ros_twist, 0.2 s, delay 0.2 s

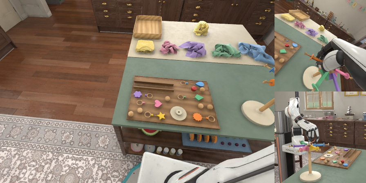R 571 -365 1056, 7 12 -99, 99 14 8, 6, tips 22 54 176, 34 81 178, 9 81 178, -14 61 79, -31 59 72. Base. Camera 14 174 1514, 60 15 -79, 25 -97 0

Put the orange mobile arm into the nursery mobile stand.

twist: {linear: {x: 0.000, y: 0.000, z: 0.000}, angular: {x: 0.00, y: 0.00, z: 0.00}}
gripper: {position: 0.000}
thumb: {thumb_x: -0.009, thumb_y: -0.091, thumb_z: 0.039}
index: {index_x: 0.011, index_y: 0.049, index_z: 0.018}
middle: {middle_x: 0.006, middle_y: 0.043, middle_z: 0.018}
ring: {ring_x: 0.000, ring_y: 0.000, ring_z: 0.000}
little: {little_x: 0.000, little_y: 0.000, little_z: 0.000}
cmd_vel: {linear: {x: 0.000, y: 0.000}, angular: {z: 0.00}}
